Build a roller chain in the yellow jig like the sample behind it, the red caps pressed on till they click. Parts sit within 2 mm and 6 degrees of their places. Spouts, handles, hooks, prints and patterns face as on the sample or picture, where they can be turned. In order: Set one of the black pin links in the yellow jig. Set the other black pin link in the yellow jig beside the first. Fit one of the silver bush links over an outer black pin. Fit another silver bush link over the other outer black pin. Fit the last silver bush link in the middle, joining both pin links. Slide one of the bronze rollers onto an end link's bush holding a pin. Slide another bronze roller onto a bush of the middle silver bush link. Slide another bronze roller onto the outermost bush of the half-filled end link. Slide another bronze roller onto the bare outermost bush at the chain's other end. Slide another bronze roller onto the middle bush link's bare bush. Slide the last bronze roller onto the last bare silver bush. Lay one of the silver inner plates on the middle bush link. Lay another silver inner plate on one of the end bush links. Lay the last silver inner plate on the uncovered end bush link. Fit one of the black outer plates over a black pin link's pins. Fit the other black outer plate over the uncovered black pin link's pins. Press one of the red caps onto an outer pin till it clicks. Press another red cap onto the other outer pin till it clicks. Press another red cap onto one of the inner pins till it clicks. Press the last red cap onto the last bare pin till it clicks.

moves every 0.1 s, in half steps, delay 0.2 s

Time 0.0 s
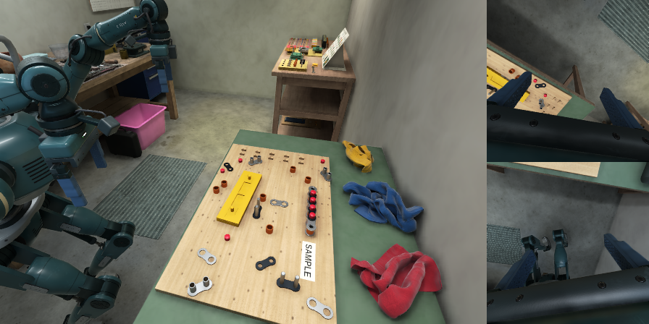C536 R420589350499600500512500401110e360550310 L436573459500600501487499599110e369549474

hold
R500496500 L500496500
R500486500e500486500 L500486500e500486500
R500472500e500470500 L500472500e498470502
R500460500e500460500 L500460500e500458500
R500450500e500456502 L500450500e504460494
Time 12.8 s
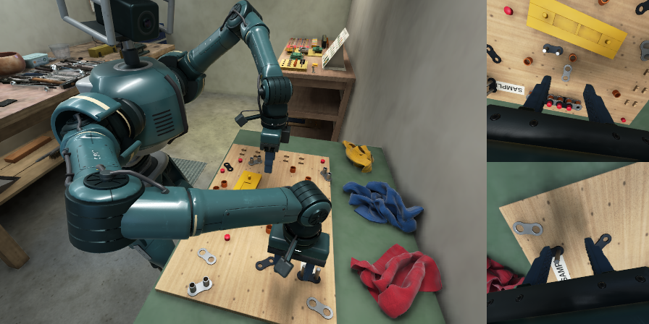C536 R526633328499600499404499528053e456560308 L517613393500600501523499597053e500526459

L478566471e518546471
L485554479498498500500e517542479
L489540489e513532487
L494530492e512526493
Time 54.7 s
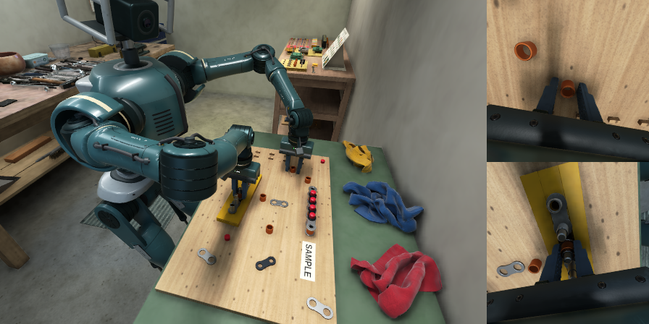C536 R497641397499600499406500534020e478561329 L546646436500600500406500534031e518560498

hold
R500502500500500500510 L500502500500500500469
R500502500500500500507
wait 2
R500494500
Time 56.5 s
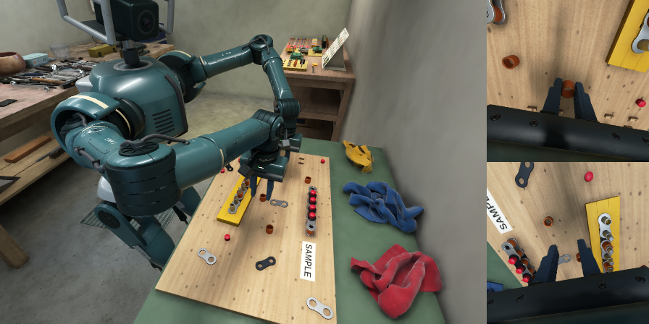C536 R514623372499600500406499534032e466556316 L529634429500600500406500534020e516550497

R515558479 L420482468
R507548490 L428490472
R504536496 L443498477
R502526500 L457506482
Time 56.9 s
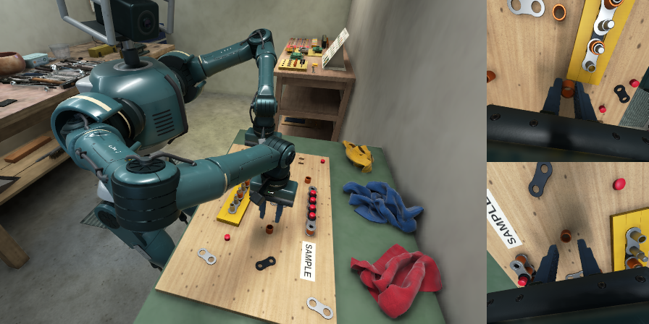C536 R518635367499600499406499534032e467561316 L512630423500600501406500534020e515546492

R500518500 L471514488e501496478
R500512500 L484516493
L494514498
L498510500
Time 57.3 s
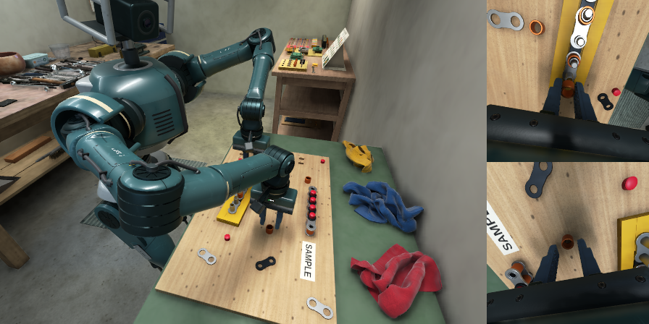C536 R518640367499600499406499534032e467563316 L505632420500600501406500534020e515545487

R500500502 L500506500
hold
hold
hold
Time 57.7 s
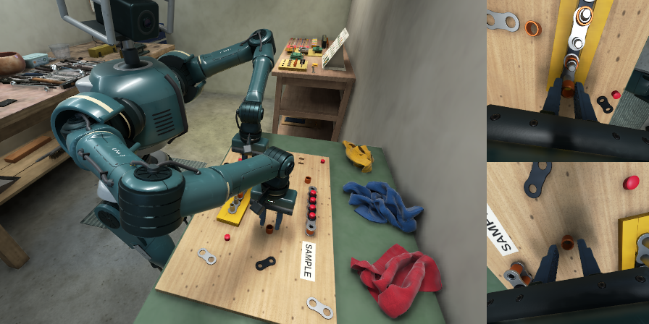C536 R518640367499600499406499534032e467564316 L505634420500600501406500534020e516546486

R500504500 L502502500
R500508498500502500500 L502506500502502502500
R500516498 L502508500
R500520498 L500508500
R500522500 L500508500
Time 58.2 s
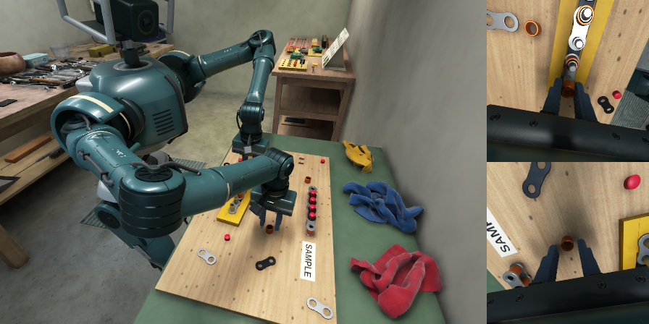C536 R518642367499600499406499534032e467564316 L505635420499600502406498535020e516546486

R500522500 L500512500
R500518500 L500522500
R500510500 L500530500
R500504500 L500524500
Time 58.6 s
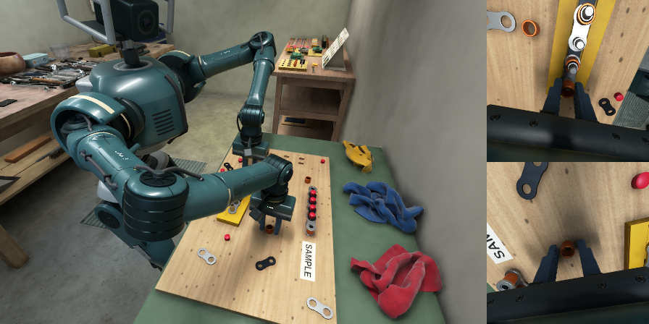C536 R518646367499600499406499534032e468567316 L505638420499600501406498535020e517548485

L500512500
hold
hold
R500502500500500500469 L500502500500500500510
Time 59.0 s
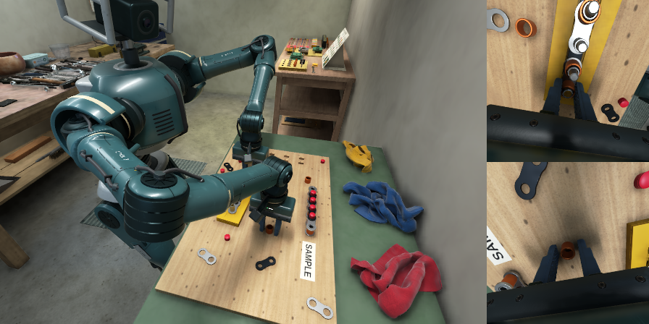C536 R518646367499600499406500534032e468567316 L505641420499600501406499535020e517550484

L500502500500500500506
hold
hold
hold
hold
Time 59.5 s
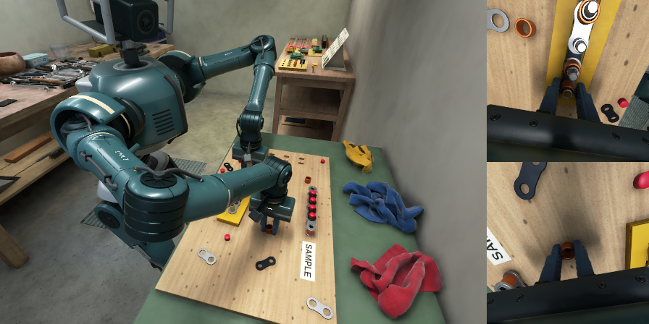C536 R518646367499600499406500534020e468567316 L505641420499600501406499535026e517550484

L502494500
L502480500
L508462502
L518444505
R500496500 L541444512
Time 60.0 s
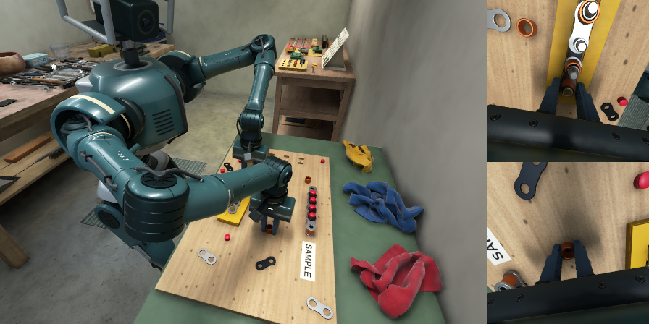C536 R518646367499600499406500534020e468567316 L505638420499600501406499535026e516548486

R498484500 L569454518
R486468509 L587468523500500500505e494496534
R469452520 L593472525
R448448531 L591472523
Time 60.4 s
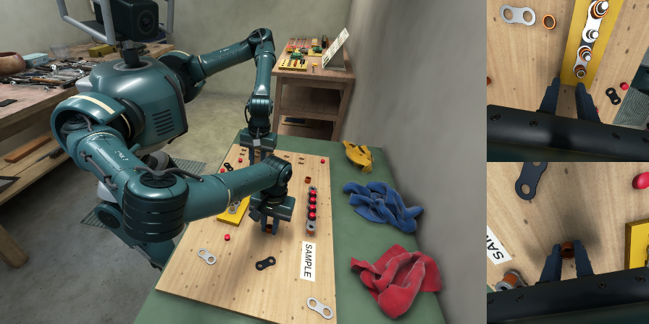C536 R518644367499600499406500535020e467565316 L516628423499600501406499535027e515545493

R432452538e483466491 L591472523
R426462542e488470495 L585474523500500498500
R430470540e492478498 L577476522
R438480535e496486500 L565486519
